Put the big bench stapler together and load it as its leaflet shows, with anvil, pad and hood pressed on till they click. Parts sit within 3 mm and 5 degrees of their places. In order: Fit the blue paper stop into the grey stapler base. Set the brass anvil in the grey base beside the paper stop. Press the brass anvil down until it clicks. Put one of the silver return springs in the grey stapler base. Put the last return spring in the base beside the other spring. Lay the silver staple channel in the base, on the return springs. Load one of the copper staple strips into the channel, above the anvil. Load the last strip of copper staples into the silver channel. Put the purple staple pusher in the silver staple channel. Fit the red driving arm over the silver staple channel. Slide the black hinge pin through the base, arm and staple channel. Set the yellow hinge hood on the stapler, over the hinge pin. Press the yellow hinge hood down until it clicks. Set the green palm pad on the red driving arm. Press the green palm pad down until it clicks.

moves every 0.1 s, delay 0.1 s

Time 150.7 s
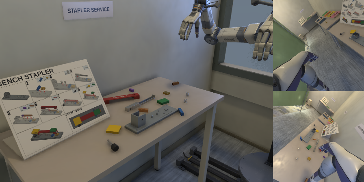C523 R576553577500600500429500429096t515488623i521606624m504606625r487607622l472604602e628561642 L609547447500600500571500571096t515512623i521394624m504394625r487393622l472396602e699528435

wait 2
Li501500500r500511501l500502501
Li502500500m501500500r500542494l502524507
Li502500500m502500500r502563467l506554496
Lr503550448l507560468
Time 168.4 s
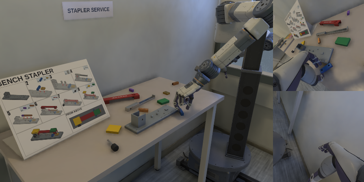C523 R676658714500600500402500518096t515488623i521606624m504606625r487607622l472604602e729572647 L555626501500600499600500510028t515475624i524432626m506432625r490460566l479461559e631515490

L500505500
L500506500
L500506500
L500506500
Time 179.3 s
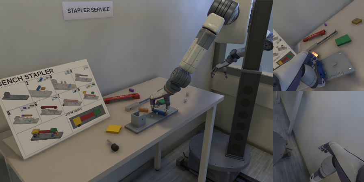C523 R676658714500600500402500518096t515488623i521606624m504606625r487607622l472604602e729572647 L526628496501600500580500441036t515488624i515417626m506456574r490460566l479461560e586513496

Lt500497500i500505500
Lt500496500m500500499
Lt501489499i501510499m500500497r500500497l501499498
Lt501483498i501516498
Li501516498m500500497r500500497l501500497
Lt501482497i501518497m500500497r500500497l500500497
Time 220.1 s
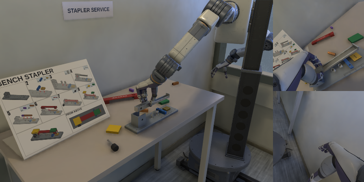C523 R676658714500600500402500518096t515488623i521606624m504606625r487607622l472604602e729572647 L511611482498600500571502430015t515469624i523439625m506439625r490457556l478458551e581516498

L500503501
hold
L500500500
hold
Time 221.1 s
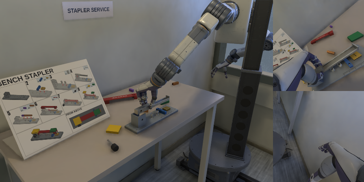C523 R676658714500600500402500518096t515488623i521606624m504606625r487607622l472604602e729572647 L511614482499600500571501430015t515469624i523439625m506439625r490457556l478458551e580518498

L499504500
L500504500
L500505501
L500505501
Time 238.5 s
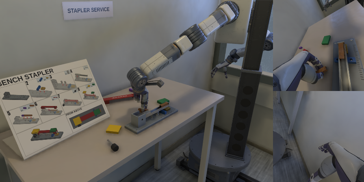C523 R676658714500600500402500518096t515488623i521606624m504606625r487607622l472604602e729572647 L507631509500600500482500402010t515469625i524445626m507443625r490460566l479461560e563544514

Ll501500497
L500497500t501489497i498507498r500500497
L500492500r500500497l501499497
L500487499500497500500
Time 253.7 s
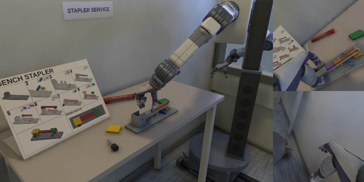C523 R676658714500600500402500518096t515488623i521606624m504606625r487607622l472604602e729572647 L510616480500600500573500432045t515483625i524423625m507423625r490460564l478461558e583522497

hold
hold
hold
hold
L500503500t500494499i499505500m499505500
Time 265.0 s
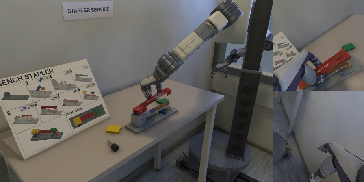C523 R676658714500600500402500518096t515488623i521606624m504606625r487607622l472604602e729572647 L517607488507599510571502430027t515476624i523434625m506434625r490457556l478459551e589517494

L501504502497500502500
L501504501
L501504500499501501500
L500503500500503500500
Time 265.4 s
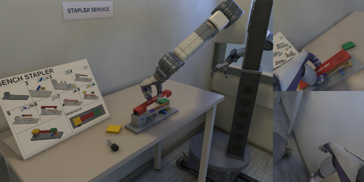C523 R676658714500600500402500518096t515488623i521606624m504606625r487607622l472604602e729572647 L517609489505600507571502429027t515476624i523434625m506434625r490457556l478459551e590516494

L500502500500503500500
L500501500500500500500
L501501500500497500500t500478494m500509496
L501500500500496500500
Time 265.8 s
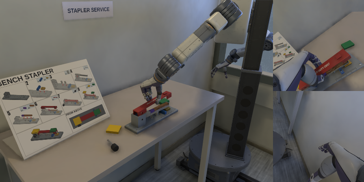C523 R676658714500600500402500518096t515488623i521606624m504606625r487607622l472604602e729572647 L517610489505600507570502428027t515476624i523434625m506434625r490457556l478459551e589517494

L500501500500496500500
L500502500500499500500
L500503501500503500500
L500504501500505500500
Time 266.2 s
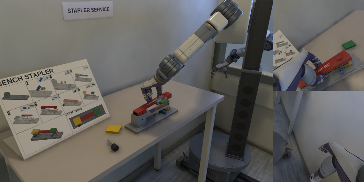C523 R676658714500600500402500518096t515488623i521606624m504606625r487607622l472604602e729572647 L517611489505600507572502431027t514476624i523434625m506434625r490457556l478459551e589517494

L500504500500504500500
L500504500500501500500
L500503500500498500500
L500502501500496500500
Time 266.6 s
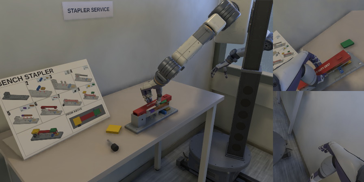C523 R676658714500600500402500518096t515488623i521606624m504606625r487607622l472604602e729572647 L517613489505600507569502428027t514477624i523434625m506434625r490457556l478459551e588518495

L500501500500496500500
L500502500499499501500
L501503501498502502500t503478494i499512497
L501504502497502503500
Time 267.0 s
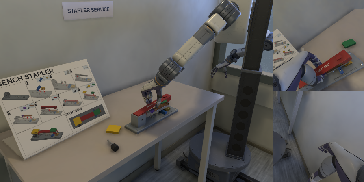C523 R676658714500600500402500518096t515488623i521606624m504606625r487607622l472604602e729572647 L517614489504600506572501430027t514476624i523434625m506434625r490457556l478459551e588518495

L501504501497501503500
L501503501497500503500
L501503501497500503500
L500501501
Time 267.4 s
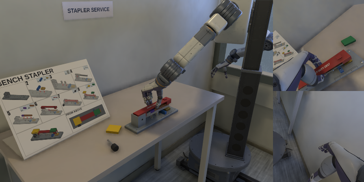C523 R676658714500600500402500518096t515488623i521606624m504606625r487607622l472604602e729572647 L517616489500600502571502429027t515477624i524434626m506434625r490457556l478459551e589517494

L499500501499499501500
L500500501
L501500499500501501500
L502500498500503500500
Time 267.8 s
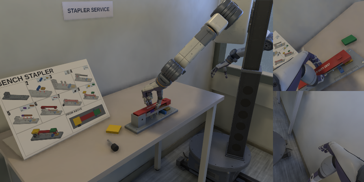C523 R676658714500600500402500518096t515488623i521606624m504606625r487607622l472604602e729572647 L517617489498600501571502430027t515477624i524434626m506434625r490457556l478459551e589517494

L502500498
L501501500499500500500
L500502501499499501500
L499504502499499502500
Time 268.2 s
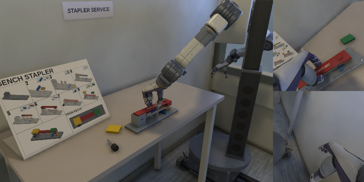C523 R676658714500600500402500518096t515488623i521606624m504606625r487607622l472604602e729572647 L518618489498600500570501429027t515477624i524434626m506434625r490457556l478459551e589517494

L499505501499499501500
L499504500499499501500
L499502499
L499501500
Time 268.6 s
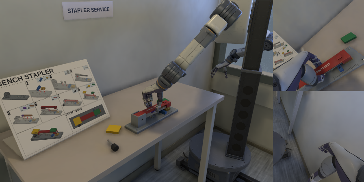C523 R676658714500600500402500518096t515488623i521606624m504606625r487607622l472604602e729572647 L517620489496600499571502430027t515477624i524434626m506434625r490457556l478459551e589518494

L500501500
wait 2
Lt502479494m500508497
Lt501490498i499506499m500504499
Lt500501500i500499500m500499500
L500499500t500502500i500498500m500498500
L500498500t500504500i500496500m500496500
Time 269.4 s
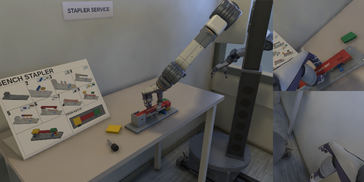C523 R676658714500600500402500518096t515488623i521606624m504606625r487607622l472604602e729572647 L517620489496600499571502430029t515478624i524434626m506433625r490457556l478459551e589518494

L500495500t500509500i500487499m500490500r500502502l500501501
L500490500t500508500i500489499r500501504l500501503
L500483500t500503500i500494499r500503505l501503504
L500478500t500499500i500499500r500501506l501501505
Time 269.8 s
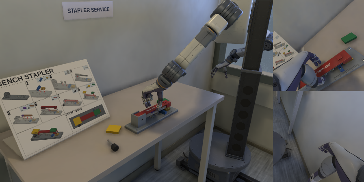C523 R676658714500600500402500518096t515488623i521606624m504606625r487607622l472604602e729572647 L517618489496600499571502430047t515485624i524423625m506424625r490459558l478460552e590517494

L500479500
L500485500r500499503l500500502
L500491500r500500502l500500502
L499495500i500501500r500500502
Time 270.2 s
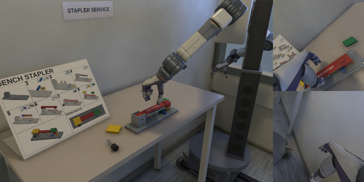C523 R676658714500600500402500518096t515488623i521606624m504606625r487607622l472604602e729572647 L517610489496600498571502430048t515485624i524422625m506422625r490459564l479461557e593513493

Ll501500502
Lr500500501
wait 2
Li500498500m500501500
Lt500506501i498491502m499509497
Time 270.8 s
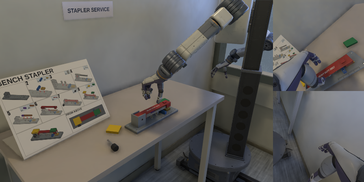C523 R676658714500600500402500518096t515488623i521606624m504606625r487607622l472604602e729572647 L517609489496600499571502430047t515485624i524422625m506422625r490460566l479461560e594512493

Lt500516501i495482501m499525480
Lt500523499i494478498m499531461
Lt500521498i493482497m500521457
Li498490498m500508473
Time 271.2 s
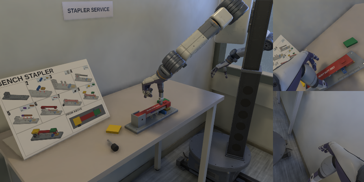C523 R676658714500600500402500518096t515488623i521606624m504606625r487607622l472604602e729572647 L517609489496600499571502430062t515504625i518401625m505453594r490460566l479461560e594512493

Li498496499m501503491
Lm501501496
hold
L500497500t500486502i499508502m500499498e503500499
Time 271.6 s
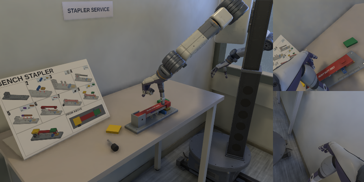C523 R676658714500600500402500518096t515488623i521606624m504606625r487607622l472604602e729572647 L517609489496600499571502430072t515512623i516394624m506457575r490460566l479461560e594512493

L501488500t500482502i499512502e508496498
L501483500t500484501i500512501e509493498
L500487500t500489500i500511500
Lt500495500i500511500
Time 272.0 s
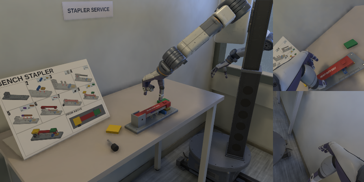C523 R676658714500600500402500518096t515488623i521606624m504606625r487607622l472604602e729572647 L517604489496600499571502430047t515494625i515408626m506456574r490460566l479461560e596511493

Lt500497500i500501500
Lt501491499i501504500m500500499r500500499l500500499
Lt500496500i500504500m501500500r500500501l500499500
L499499500i500504500m501500500l500499500
